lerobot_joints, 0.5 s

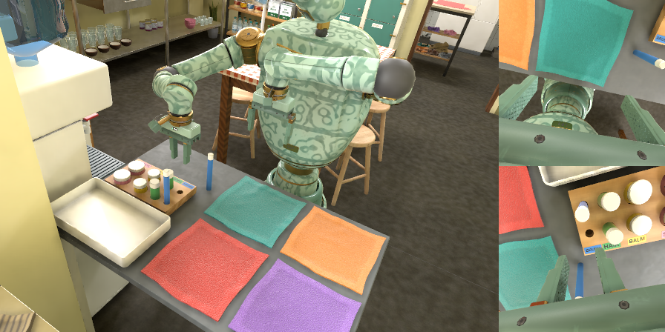R joints 70 40 -54 103 124 -139 107, 502 -219 185, 1 1 -100, -2 -100 -1, 35. L joints 123 11 -98 114 -98 93 -108, 348 -14 277, 0 0 -100, 0 -100 0, 110. Torso joints 279. Base. Camera 1213 346 816, -74 -35 -58, -49 86 11
{"right_j1.pos": 70.4, "right_j2.pos": 39.8, "right_j3.pos": -54.3, "right_j4.pos": 103.2, "right_j5.pos": 124.1, "right_j6.pos": -139.3, "right_j7.pos": 107.4, "right_grip.pos": 32, "left_j1.pos": 123.2, "left_j2.pos": 10.5, "left_j3.pos": -98.1, "left_j4.pos": 114.2, "left_j5.pos": -97.9, "left_j6.pos": 92.9, "left_j7.pos": -107.8, "left_grip.pos": 100, "t1.pos": 278.8, "forward.pos": 0.0, "left.pos": 0.0, "turn_left.pos": 0.0}

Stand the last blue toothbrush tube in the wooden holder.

{"right_j1.pos": 70.8, "right_j2.pos": 45.1, "right_j3.pos": -60.8, "right_j4.pos": 122.4, "right_j5.pos": 127.4, "right_j6.pos": -135.5, "right_j7.pos": 121.8, "right_grip.pos": 36, "left_j1.pos": 123.1, "left_j2.pos": 10.5, "left_j3.pos": -98.2, "left_j4.pos": 114.2, "left_j5.pos": -98.0, "left_j6.pos": 92.8, "left_j7.pos": -107.8, "left_grip.pos": 100, "t1.pos": 279.3, "forward.pos": 0.0, "left.pos": -0.1, "turn_left.pos": 0.0}
